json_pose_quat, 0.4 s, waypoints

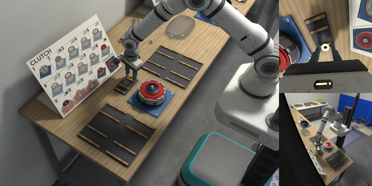R 625 194 33, 1 0 -100, 98 -21 1, 40. Base. Camera 42 1013 1118, 34 -53 -77, -83 -56 2
{"arm": {"position": [0.625, 0.194, 0.033], "rotation": [0.002, 0.779, 0.627, 0.005], "gripper": 0.040}, "base": [0.000, 0.000, 0.000]}

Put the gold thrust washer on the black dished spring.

{"arm": {"position": [0.625, 0.197, 0.020], "rotation": [0.001, 0.778, 0.629, 0.004]}}
